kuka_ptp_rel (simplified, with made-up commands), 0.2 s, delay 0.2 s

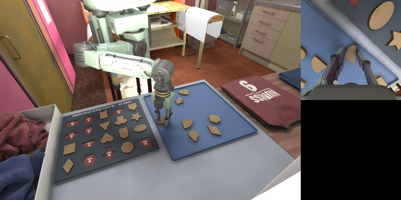R joints 67 105 -89 109 105 -87 103, 687 -95 29, 0 0 -100, -88 -48 0, 36. Torso joints 596. Base. Camera 1099 -360 558, -68 34 -65, 49 87 -5

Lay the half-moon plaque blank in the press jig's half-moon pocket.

GRIP(21.5)
